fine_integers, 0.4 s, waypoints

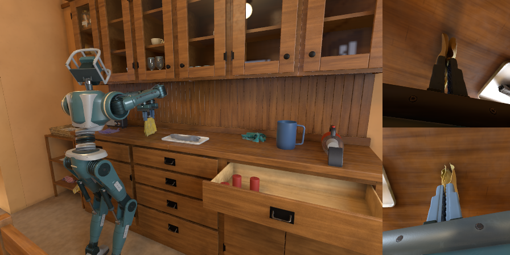R 454 -73 335, 0 -4 -100, -19 98 -4, 3. L 573 -49 335, 0 -4 -100, 18 -98 4, 6. Base. Camera -845 -1265 599, 85 49 -20, 50 -87 -3
45376,-7338,33463,2977,-31251,605,301,57327,-4880,33486,30857,2861,-34,632,0,0,0

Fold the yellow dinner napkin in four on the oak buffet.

45694,-9144,33535,2961,-31277,1665,0,57690,-6746,33551,30282,2799,149,476,-1,-6,-1
